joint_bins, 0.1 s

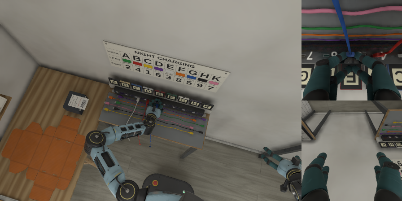R joints 26 77 22 132 -91 109 128, 391 -350 1229, 57 0 -82, 0 100 0, 112, tips 19 -66 131, 19 66 131, -19 66 131, -19 -66 131. L joints 75 58 -109 107 0 -47 9, 593 247 909, 85 -2 -53, 2 100 0, 13, tips 19 12 131, 19 -17 132, -19 -5 131, -19 8 131. Torso joints 740. Base. Camera 150 156 2227, 32 9 -94, 27 -96 0

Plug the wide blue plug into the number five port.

128 128 128 128 128 128 128 255 128 128 128 128 128 128 128 128 128 128 128 128 128 128 128 129 127 128 128 0 128 128 128 128 128 128 128 128 128 128 128 128 128 128 128 128
